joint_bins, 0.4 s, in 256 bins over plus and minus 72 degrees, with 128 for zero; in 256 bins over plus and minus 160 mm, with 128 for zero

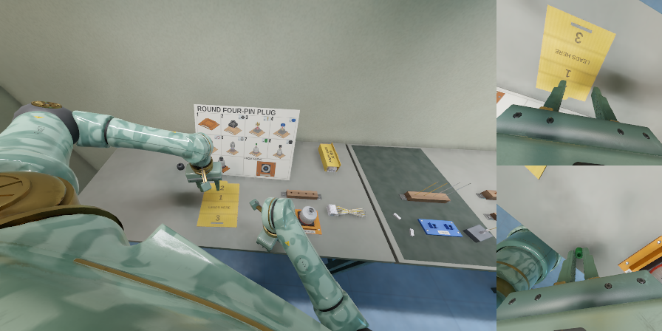R joints 20 -5 -56 95 139 136 105, 299 52 24, 0 1 -100, 99 -13 0, 14. L joints 70 70 -97 121 90 -82 -68, 340 321 88, 0 0 -100, -54 84 0, 48. Torso joints 388. Base. Head 28 50. Camera 116 37 620, 56 30 -77, 47 -88 0

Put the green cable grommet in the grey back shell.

138 132 126 135 127 145 122 1 124 137 131 113 131 139 128 112 128 128 128 128 128 128
